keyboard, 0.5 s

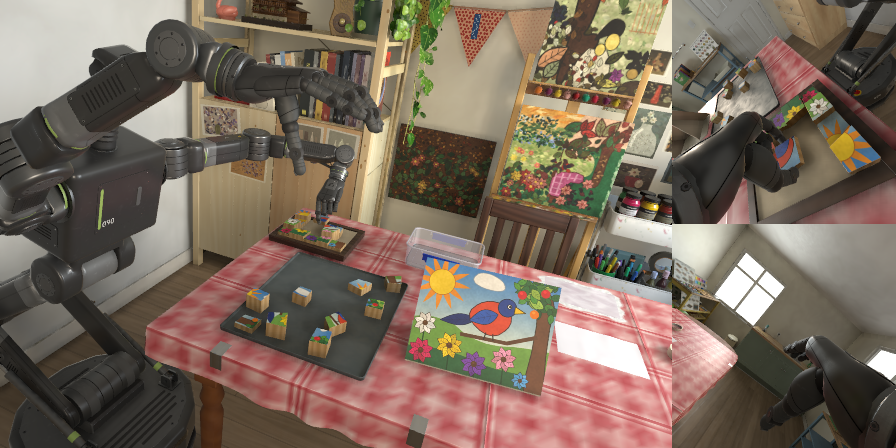R 18 152 582, 61 77 -18, 76 -63 -16, 96, tips 15 -12 123, 21 106 124, 4 106 125, -13 107 122, -28 104 102. L 32 637 1455, 0 100 1, 36 -1 93, 25, tips 16 -19 124, 16 -74 125, 7 -45 63, -10 -43 56, -22 -42 51. Base. Camera 702, 5 41 91, 99 -12 0

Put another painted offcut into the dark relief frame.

L> d2 f25 s1 x15
